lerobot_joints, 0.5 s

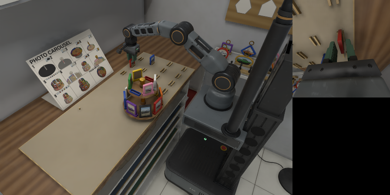R joints 0 52 56 0 72 -90, 661 -1 73, 1 0 -100, 100 0 1, 27. Torso joints 443. Base. Camera -45 863 770, 41 -60 -69, -83 -56 -1
{"j1.pos": 0.1, "j2.pos": 52.1, "j3.pos": 56.1, "j4.pos": 0.2, "j5.pos": 71.5, "j6.pos": -90.1, "grip.pos": 29, "t1.pos": 443.3, "forward.pos": 0.0, "left.pos": 0.0, "turn_left.pos": 0.0}

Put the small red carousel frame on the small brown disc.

{"j1.pos": 0.1, "j2.pos": 52.8, "j3.pos": 57.0, "j4.pos": 0.2, "j5.pos": 69.9, "j6.pos": -90.1, "grip.pos": 0, "t1.pos": 443.3, "forward.pos": 0.1, "left.pos": 0.0, "turn_left.pos": 0.0}
